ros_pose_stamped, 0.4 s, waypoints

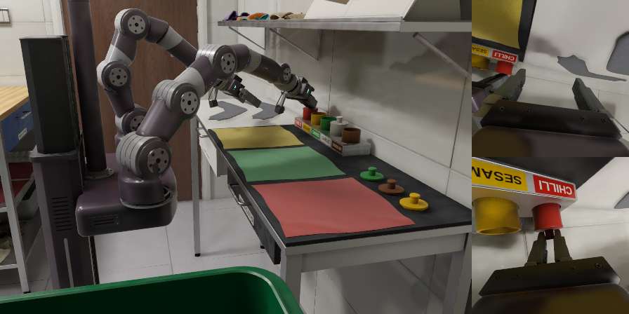R 666 158 939, 74 42 -53, -49 87 0, 18. L 481 282 935, 80 17 -58, -21 98 0, 94. Base. Camera 1 -1149 1208, 27 91 -31, 96 -29 0
right_pose: {position: {x: 0.6664, y: 0.1584, z: 0.9393}, orientation: {x: -0.224, y: 0.846, z: 0.122, w: 0.469}}
right_gripper: {position: 0.0180}
left_pose: {position: {x: 0.4810, y: 0.2821, z: 0.9348}, orientation: {x: -0.094, y: 0.883, z: 0.047, w: 0.458}}
left_gripper: {position: 0.0940}
base: {forward: 0.0000, left: 0.0000, turn_left: 0.000}

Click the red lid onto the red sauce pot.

right_pose: {position: {x: 0.6657, y: 0.1580, z: 0.9363}, orientation: {x: -0.226, y: 0.855, z: 0.118, w: 0.452}}
right_gripper: {position: 0.0000}
left_pose: {position: {x: 0.4829, y: 0.2825, z: 0.9339}, orientation: {x: -0.094, y: 0.883, z: 0.047, w: 0.457}}
base: {forward: -0.0001, left: 0.0000, turn_left: 0.000}
